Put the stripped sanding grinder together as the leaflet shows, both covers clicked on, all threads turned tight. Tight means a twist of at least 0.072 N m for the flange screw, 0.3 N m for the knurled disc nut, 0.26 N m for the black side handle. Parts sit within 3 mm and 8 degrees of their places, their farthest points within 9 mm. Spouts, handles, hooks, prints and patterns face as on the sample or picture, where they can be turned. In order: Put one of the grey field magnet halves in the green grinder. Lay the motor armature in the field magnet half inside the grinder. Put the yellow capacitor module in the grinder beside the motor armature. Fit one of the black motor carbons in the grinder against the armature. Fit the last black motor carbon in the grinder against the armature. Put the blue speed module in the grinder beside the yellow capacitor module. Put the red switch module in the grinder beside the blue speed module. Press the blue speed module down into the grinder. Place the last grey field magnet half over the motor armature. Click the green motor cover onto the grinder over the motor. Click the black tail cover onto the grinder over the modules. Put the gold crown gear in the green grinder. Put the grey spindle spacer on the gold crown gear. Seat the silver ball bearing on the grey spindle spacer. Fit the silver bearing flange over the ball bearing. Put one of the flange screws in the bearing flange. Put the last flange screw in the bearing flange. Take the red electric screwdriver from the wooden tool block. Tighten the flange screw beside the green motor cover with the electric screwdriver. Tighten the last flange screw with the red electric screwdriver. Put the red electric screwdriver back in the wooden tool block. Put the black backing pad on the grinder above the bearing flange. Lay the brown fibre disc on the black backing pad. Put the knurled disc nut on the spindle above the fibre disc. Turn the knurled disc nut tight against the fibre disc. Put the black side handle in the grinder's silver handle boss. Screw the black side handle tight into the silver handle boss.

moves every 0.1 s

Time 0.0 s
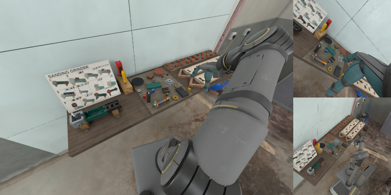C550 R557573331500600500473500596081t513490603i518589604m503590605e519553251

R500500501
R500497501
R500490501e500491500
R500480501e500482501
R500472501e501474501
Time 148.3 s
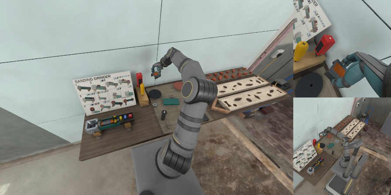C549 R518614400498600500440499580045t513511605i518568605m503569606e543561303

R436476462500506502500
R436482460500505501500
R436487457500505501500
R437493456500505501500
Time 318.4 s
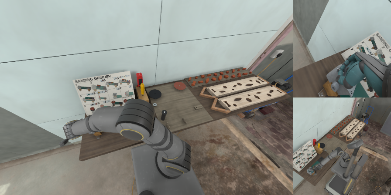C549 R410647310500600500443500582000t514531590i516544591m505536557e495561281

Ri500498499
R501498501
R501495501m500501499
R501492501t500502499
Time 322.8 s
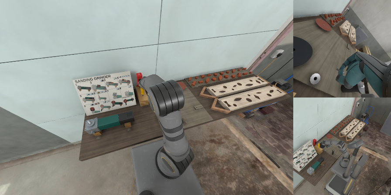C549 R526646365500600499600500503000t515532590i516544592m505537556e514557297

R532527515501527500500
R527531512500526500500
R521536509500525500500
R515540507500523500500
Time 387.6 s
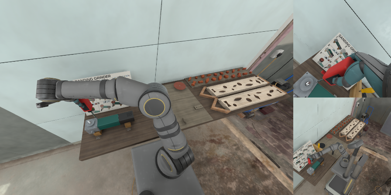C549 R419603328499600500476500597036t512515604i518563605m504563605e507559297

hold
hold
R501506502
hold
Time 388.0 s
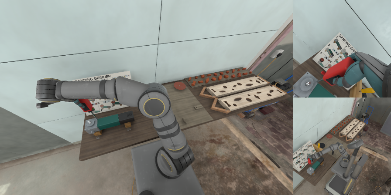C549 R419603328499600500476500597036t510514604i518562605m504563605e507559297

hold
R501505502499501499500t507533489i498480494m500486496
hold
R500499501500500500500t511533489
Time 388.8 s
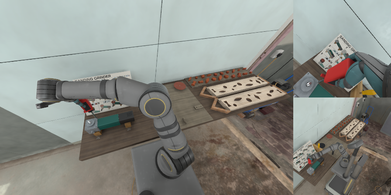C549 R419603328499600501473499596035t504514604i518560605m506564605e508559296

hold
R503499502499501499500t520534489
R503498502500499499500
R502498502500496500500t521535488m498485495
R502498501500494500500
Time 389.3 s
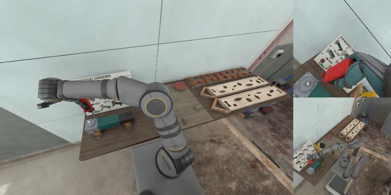C549 R419603328499600501470499595036t506514604i518560605m505564605e508559296

R502498501500494500500
Rt520535487
hold
R501498501
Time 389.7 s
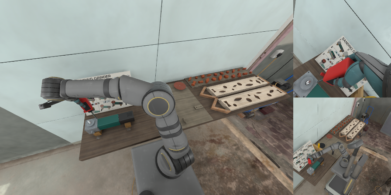C549 R419603328499600501464499593036t509514604i518561605m505564605e510558296

Rt519535487i498481494
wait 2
R501498501500500500500
R501498501500494500500
R502498501500487500500
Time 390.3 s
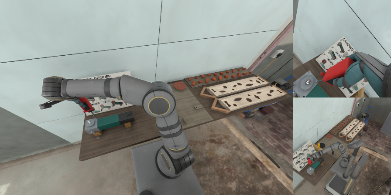C549 R419603328499600500460499592036t510513604i518561605m504563605e510558296

R502498501500483500500
R501498500500481500500
R501498500500480500500
R501498500500480500500
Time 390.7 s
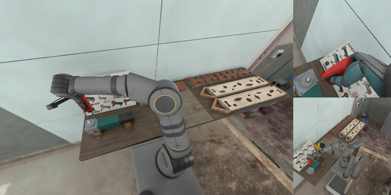C549 R419603328500600500441500581036t518513604i517562605m504561605e514557297

R501498500500479501500
R501498500500479501500t507534488m500489496
R501498500500479501500t504534488
R501497500500482500500t501533489m500491497
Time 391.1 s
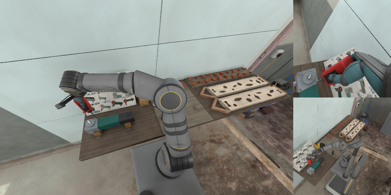C549 R419603328499600500425499566033t525515604i516562605m503559604e519557299

R501495500500488500500t498533489
R501493501t495532489
R501492501
R501492500t493532490
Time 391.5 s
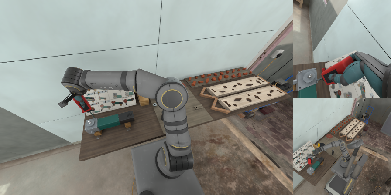C549 R419601328499600500420499560033t525515604i515562605m503559604e520558301

R501491500
R502492500t492532490
hold
R501496501t493533489
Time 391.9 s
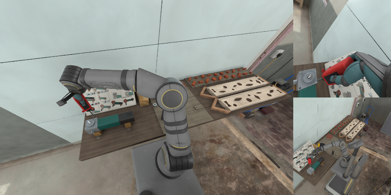C549 R419600328499600500420499560035t519514605i516562605m503561605e520558301

R501497501
hold
hold
R502489501500502500500t499533489i501479494m501488496
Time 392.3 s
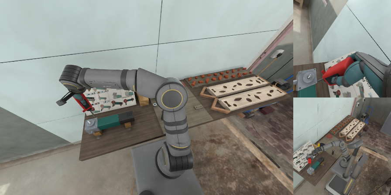C549 R419599328499600500420499560035t515514605i516563605m503562605e520558301

R502479500500505500500
R498467495500511500500
R494461488500516500500
R490464481500520499500
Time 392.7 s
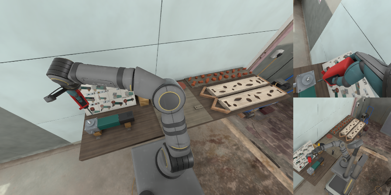C549 R418591326500600500427500568036t513514605i517562605m503563605e517557299

R488473477500523499500
R487483475500525500500
R487492474500525500500
R487500474501525500500
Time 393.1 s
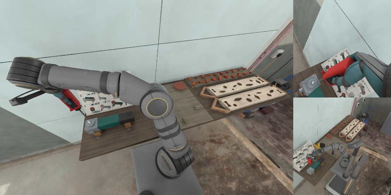C549 R414586318500600500446500584036t513514605i517562605m503563605e508559295

R487509474500525500500
R488520477500523500500
R490529480500521500500
R493532486500516500500
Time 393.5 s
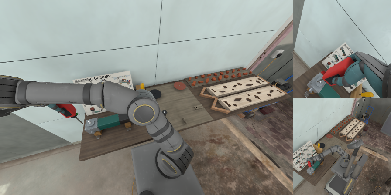C549 R410592311500600500468501595036t513514605i517562605m503563605e499562292

R497529491500511500500
R499519496
R501510499
hold
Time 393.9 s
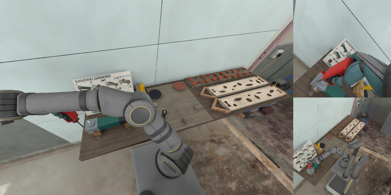C549 R409598310500600500475500597036t513514605i517562605m503563605e496564292

hold
hold
hold
Rt500533489
hold
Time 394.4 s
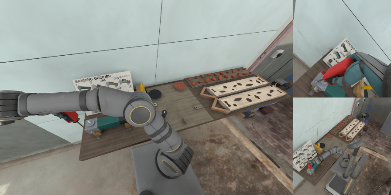C549 R409599310500600500475501597036t512514605i517562605m503563605e496564292

hold
R500501500
R500504499
R500506499
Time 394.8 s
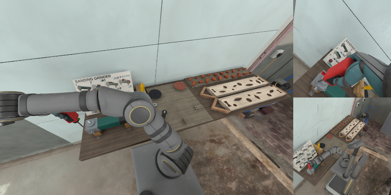C549 R409599309500600500475501597036t510514604i517562605m503564605e496564292

R500505500t504532489m501486495
R501503501
hold
hold
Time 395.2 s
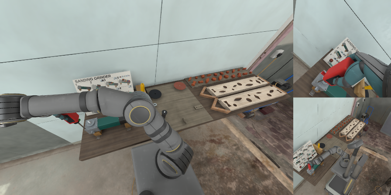C549 R409601309501600500475501597036t510514604i517562605m504563605e496564292

hold
R501499500
R500499500t505533489
R500501500
R500502501
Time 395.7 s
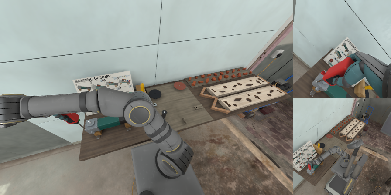C549 R409601309501600500475501597036t511514605i517562605m504563605e496564292

R501503501
R501504501500501500500
R501504501
R501505501
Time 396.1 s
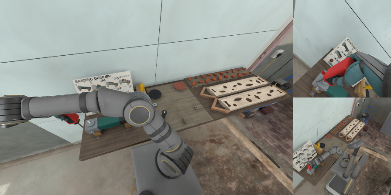C549 R408602309500600500476500597036t512514604i517562605m504563604e495564292

R501506501
R501507501
hold
hold
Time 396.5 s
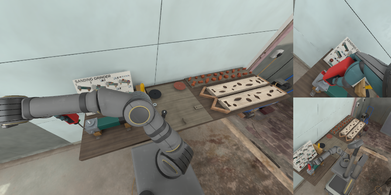C549 R408602309500600500476500597036t512514604i517562605m504563604e495564293

hold
Rt505533489i500481495m500487496
R500506501500501499500
hold
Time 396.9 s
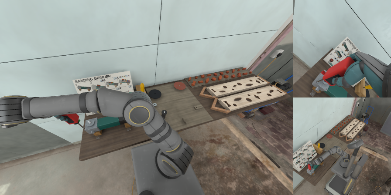C549 R408602309500600500476500597036t513514604i518562605m504562604e495564293

hold
R501506501
R501506501
hold
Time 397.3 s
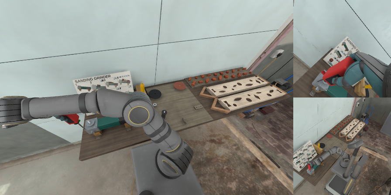C549 R408603309500600500477500597036t513514604i518562605m504562604e495564293

hold
R500506501
hold
hold
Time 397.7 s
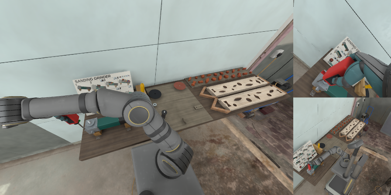C549 R408603309500600500477500597036t513514604i518562605m504562604e495564293

R500506501500501500500
hold
hold
hold
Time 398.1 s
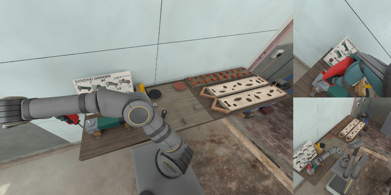C549 R408603309500600500477500597036t513514604i518562605m504562604e495564292

hold
hold
hold
R501505501
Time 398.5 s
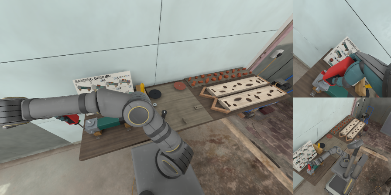C549 R408603309500600500477500597036t512514604i518562605m504563604e495565292

R501505501500501499500
hold
hold
R501499501500500500500
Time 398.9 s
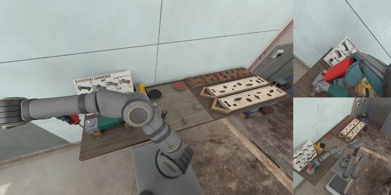C549 R408603309500600500477500597036t507514604i519561605m504564604e495565292

Rt510533489
hold
R502499502t516533490m499484496
Rt519533490m498483495
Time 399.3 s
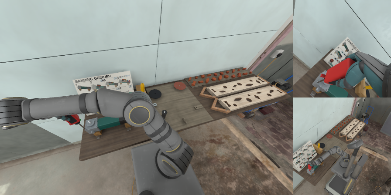C549 R408603309500600501475499597035t503515603i519560605m505565605e496564292

hold
R502499502499501500500t521534489
R502498501499499500500
R502497501499496500500t522534488
R501497501500494499500
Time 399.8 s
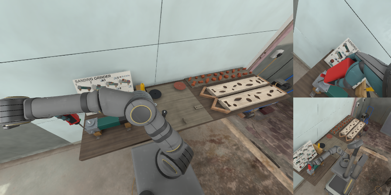C549 R408603309500600500472500596036t505514604i519560605m505565605e497563293

R501498501500495499500t523535488i497482495
hold
hold
hold
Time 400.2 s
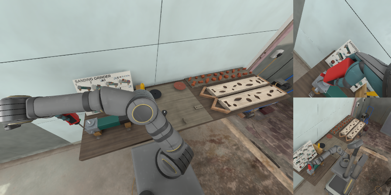C549 R408603309500600500467500594036t507514604i518561605m504564605e498563293

hold
R502498501500499500500
R502498501500493500500
R502498501500487500500
R502498501499483500500
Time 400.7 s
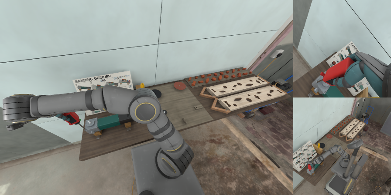C549 R409603309500600500458500591036t511513604i517561605m504563605e500562294

R501498500500480500500
R501498500500479500500t517536487m499487496
R500498500500478500500
R501498500500478500500
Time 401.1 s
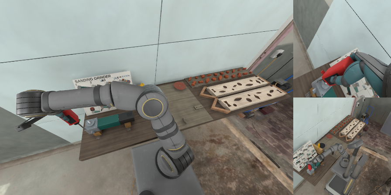C549 R408603309501600500438500578035t519514605i516562606m502561605e505560296

R501498500499478501500t509535487m500489496
R501498500500478501500t505534488i500480494
R501497500499481501500
R501496501500487500500t500533489m501492497
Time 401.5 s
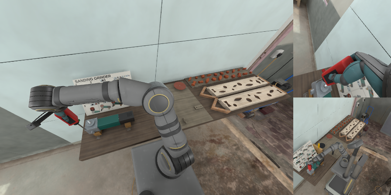C549 R408603309500600500421500562033t526515604i515562605m501559604e509559298

R501494501t497532489i502479494
R501492501t494532489
R502490500
R502490500t492532489m501492497
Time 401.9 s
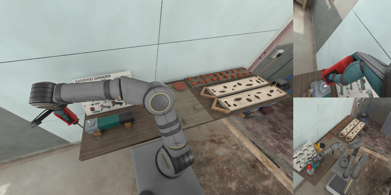C549 R408601309500600500419500559033t524515604i516563606m502560604e510560299

R501491500
Rt493532489
hold
Rt494532489m501489496
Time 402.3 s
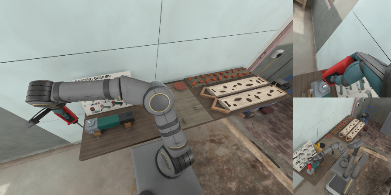C549 R408599309500600500419500559035t518515605i516563606m502562605e510560299

R502498501
hold
hold
R502488501500501500500
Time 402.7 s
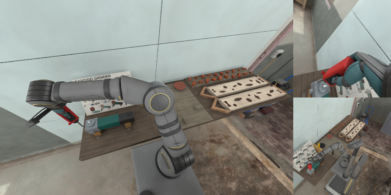C549 R408599309500600500419500559036t514514604i517563606m502563605e510560299

R506478502500503501500
R520465505501506504500
R537460508502508507500
R546465512503508509500
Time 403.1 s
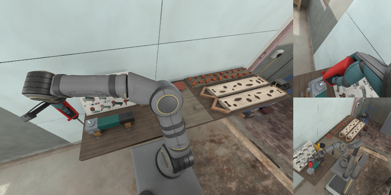C549 R411585311496600501422496562036t513514604i517563606m502563605e511552298

R548476515503508508500t499532489e552480472
R545487518503507507500e549491489
R548492526504506506500e552502512
R555491535505507507500e559511524
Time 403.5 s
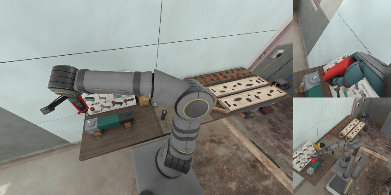C549 R428586317488599505428488568036t511514604i517562606m502563605e530552291

R561488543507507507500e562516526
R563487548507507507500e561520521
R561489552507507505500e555521515
R559491555506507503500e548521511
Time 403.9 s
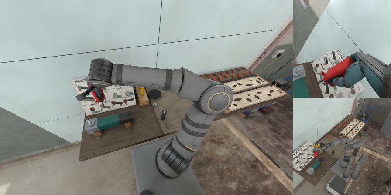C549 R445583331482597513434478572036t510514604i517562606m502563605e548557299

R557493557506507501500e541520508
R555494559505507499500t504533490i500480494e534518506
R553496560503507497500e527517505
R551498561502507496500e521515505
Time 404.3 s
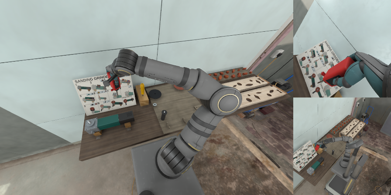C549 R462581349484597519440475576036t510514604i517562605m502563605e559563301

R550500562500507495500e515513507
R548502564499507495500e509512509
R546505565497507495500e503511513
R543509567495507495500e497510517
